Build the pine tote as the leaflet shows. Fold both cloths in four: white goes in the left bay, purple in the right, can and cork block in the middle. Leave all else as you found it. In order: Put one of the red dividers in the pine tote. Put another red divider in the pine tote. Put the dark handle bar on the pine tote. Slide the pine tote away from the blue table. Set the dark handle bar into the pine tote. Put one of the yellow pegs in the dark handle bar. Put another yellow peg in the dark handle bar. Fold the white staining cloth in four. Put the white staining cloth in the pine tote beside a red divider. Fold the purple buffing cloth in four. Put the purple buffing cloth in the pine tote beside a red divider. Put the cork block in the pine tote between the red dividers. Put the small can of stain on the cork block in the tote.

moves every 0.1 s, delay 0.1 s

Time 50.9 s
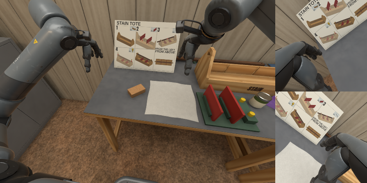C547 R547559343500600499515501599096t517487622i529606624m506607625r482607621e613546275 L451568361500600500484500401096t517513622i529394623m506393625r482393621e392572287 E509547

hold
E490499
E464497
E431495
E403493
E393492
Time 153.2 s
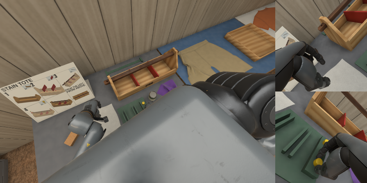C565 R520688302500600500453500588004t515532623i525561625m506544572r487540563e584593227 L444659295500600500523500403021t517479624i526428625m506456575r487460567e427612184 E464564

R500498500m500500497r500500497
R500490500
R500481500t504511497m500500497r500501497
R500474500e514488501
R499469502m500500497r500501498e516487503
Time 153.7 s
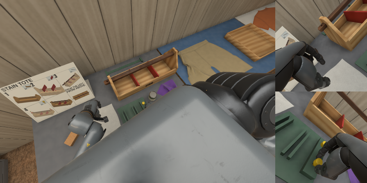C565 R520682302500600500453500588004t516532623i525561625m506544567r487541559e588589227 L444659295500600500523500403021t517479624i526428625m506456575r487460567e427612184 E464564

R498469516500501500500e515496513
R496472532500502500500m500501498r500501499e513507525
R495477544500503500500e511516536
R495480550500503500500e507518541 L503500502
R499480551500502499500e506515542 L520502508500502500500
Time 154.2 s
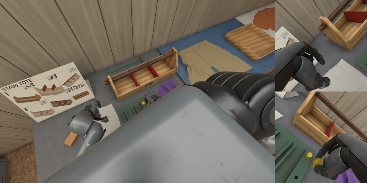C565 R518668317499600500456500590005t516532623i525561625m506545564r487542557e594593241 L444659295500600500523500403021t517479624i526428625m506456575r487460567e428612184 E464564

R505478550500502499500e508509541 L538504514500503500500
R510476548e510503539 L547504518500504500500
R514475547501501500500e512498536 L549503518500505500500
R516474546 L548503518500505500500
R516473545500501500500 L547504517500505500500
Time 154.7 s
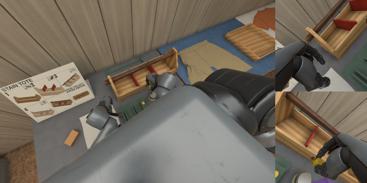C565 R523655343500600500458500591005t516532623i525561625m506545564r486542557e599594262 L465661303499600499516499401021t517479624i526428625m506456575r487460567e438618196 E464564

R516473545 L547504518501505499500
R516474545 L547504518501504499500
R517474545501501500500 L547506518500504500500e521502528
R519475545 L546509518500504500500e521500529
R523479545500501500500 L545514518e523498527
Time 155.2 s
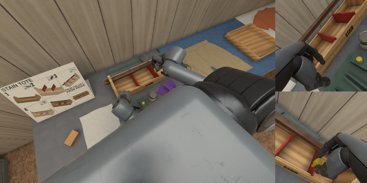C565 R532641367500600501459499591005t516532623i525561625m506545564r486542557e603588279 L491664313499600500508500400021t517479624i526428625m506456575r487460567e450620211 E464564

R526484544500502500500 L542518517500501499500e518496529
R530489542 L532525513e504495530
R534494541500502500500 L519528509e494495527
R537498539 L507519504e494497515
R539501537500502500500
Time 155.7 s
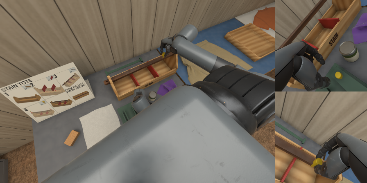C565 R548635390499600500461500592005t516532623i525561625m506545564r486542557e604581291 L508675320499600499506499400021t517479624i526428625m506456575r487460567e453617225 E464564

R540503535 L500500499
R540503535501502500500
R540504536501502500500
R537507534500502499500
R524514522
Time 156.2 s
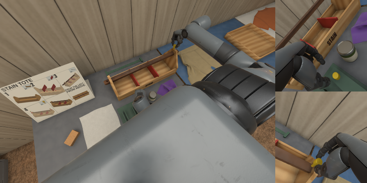C565 R570637411499600500465500593005t516532623i525561625m506545564r486542557e600578303 L508676320500600500506500400021t517479624i526428625m506456575r487460567e453617225 E464564

R510521509
R502515501
hold
R500500498
hold
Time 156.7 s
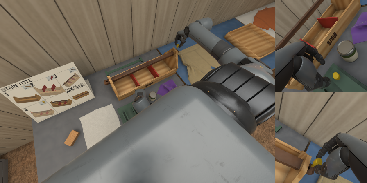C565 R575643415500600500465500594005t516532623i525561625m506545564r486542557e598580305 L509676320500600500506500400021t517479624i526428625m506456575r487460567e453617225 E464564

Rt505511498i499488496m500500499 L500500500
Le489497509
Le478494518
L500500499e476491522
Rt502512497 L500501499e477490523
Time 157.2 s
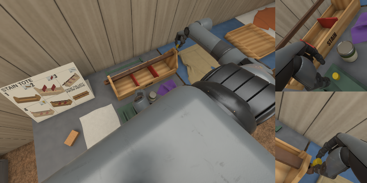C565 R575643415500600500465500594005t518531624i525561625m506545563r486542557e598580305 L508676320500600500506500400021t517479624i526428625m506456575r487460567e446615231 E464564

Le479488524
L500504499t500497500i500503500e484489520
L503511499e496494511
L504518498
L505519497
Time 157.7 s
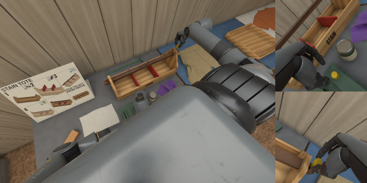C565 R575643414500600500465500594005t517531624i525561625m506545563r486542557e598580305 L509679319500600500506500400017t517477624i526431625m506456575r487460567e442611239 E464564

L504519497500501500500e505498505
L503516499e502495509
L501513500e502497507
L500513500e504499502
L499510500
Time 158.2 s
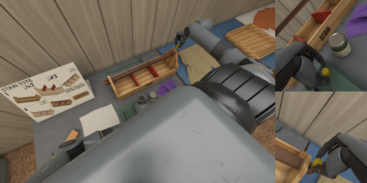C565 R575643414500600500465500594005t517531624i525561625m506545563r486542557e598580305 L511688319499600500506500400016t517476624i526431625m506456575r487460567e444610241 E464564

L500505499
L500502499
hold
Lt500501499
R500502500 Lt500495500i500506500
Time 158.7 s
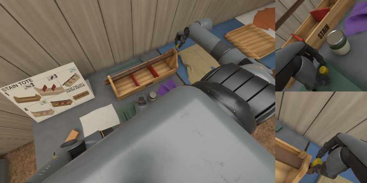C565 R575643415500600500465500594005t517531624i525561625m506545563r486542557e598581305 L511690319500600500506500400016t517476624i526431625m506456575r487460567e445610242 E464564

R500505499498500500500
R500507498497500500500 Li499506500
R500505499 Lt500495500i499508500
R500503501 Lt500494499i499508499
R500503502 Lt500494500i499509499
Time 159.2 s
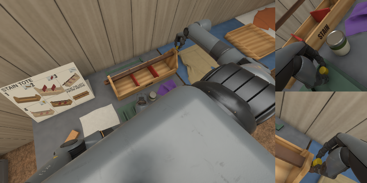C565 R575646414500600497465503594005t517531624i525561625m506545563r486542557e597581306 L511689319500600500506500400007t517470624i525437626m506456575r487460567e445610242 E464564

R500503502 Lt500498499i499506498
R500503501 Lt501494498i499509497m500500499r500500499
R500503501t501512497 Lt502490497i499512496m500500497r500500497
R500504500 Lt502488497i499513496
R499504500 Lm500500497r500500497
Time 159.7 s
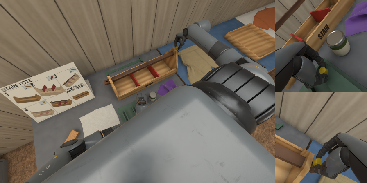C565 R575647415500600497465502594005t516531624i525561625m506545563r486542557e596582307 L511690319500600500506501400005t516469624i525439626m506456573r487460565e445610242 E464564

Lm500500497r500500497
R500501500 Lm500500497r500500497
hold
Rt504511497i499489496 Lm500500497r500500497
R500501500 L499499499
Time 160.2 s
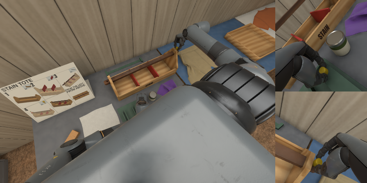C565 R575648415500600497465502594005t516531624i525561625m506545563r486542557e596582307 L511690319500600500506500400004t516469624i525439626m506456569r487460561e445610242 E464564

R500505500 L499490499
R500509499 L499479500t503490497i499511496m500500497r500499498
R500511499 L500471500t502494498i499508497
R500510500500500500500 L495468501500499500500t503495499i500506498m500499499r500498500e486496503
L485465506500496500500t503493499m500500501r500499501e483495503
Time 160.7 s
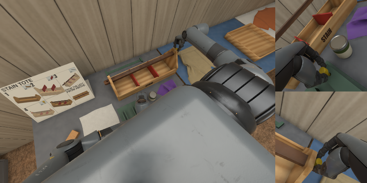C565 R575652415500600497465503594005t517531624i525561625m506545563r486542557e594584307 L511680319500600500506500400005t516470623i525440625m506456565r487459557e440610242 E464564

R500502500 L474465512500493500500t502492498i499508498e481495502
L466468515499490500500t501490497i499509497e481495501
L461469517499489500500t502490497i499510496m500500499r500500499
L459470518500489501500t502489497i499511496r500499499
L459471518500489501500t503488497i499512496m500499498
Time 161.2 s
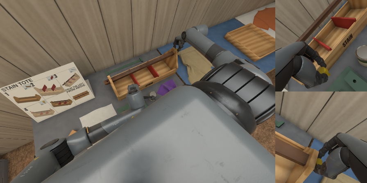C565 R575653415500600497465502594005t517531624i525560625m506545563r486542557e594584307 L494662326500600500522500402005t516469623i525440625m506456565r487458558e429607242 E464564

L459471518500488501500r500499499
L459471518500488500500t503490498i499510497e485491504
L459471518500489500500t503490497i499512496
L458472518500489501500t502492498i499509497
L459472518500489501500t502494499i499506498m500500501r500501501
